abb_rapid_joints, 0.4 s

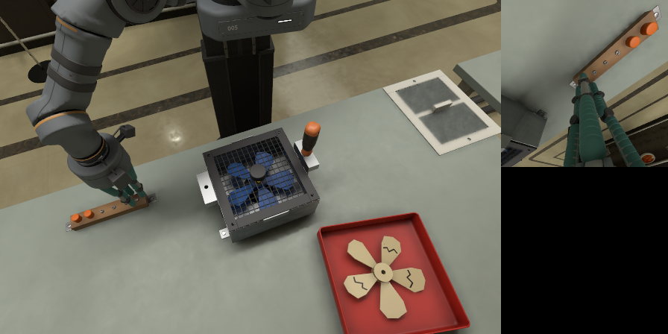R joints -20 77 67 69 -14 52 -82, 464 -334 44, 0 0 -100, 20 -98 0, 20. Torso joints 874. Base. Camera 807 -63 687, -50 4 -86, 15 99 -4
MoveAbsJ [-20.2,76.8,66.9,68.6,-13.7,51.9,-81.5], vmax, fine, tool0;
g_MoveTo 20.5;
Set_torso [874.0];
Set_base [0.0,0.0,0.0];

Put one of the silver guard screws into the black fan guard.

MoveAbsJ [-20.1,76.7,68.7,68.2,-13.2,50.2,-81.0], vmax, fine, tool0;
Set_base [0.0,0.1,0.0];
